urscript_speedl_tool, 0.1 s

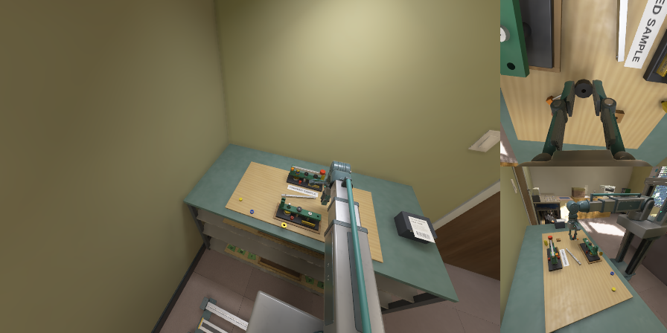R 397 745 529, 0 100 0, 19 0 98, 25. Base. Camera 844, 0 69 73, 100 0 0

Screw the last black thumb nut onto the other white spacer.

speedl(in_tool([0.089, -0.061, -0.042, 0.04, -0.02, -1.32]), a=5)
rq_move(254)
set_base([0.000, 0.000, 0.00])
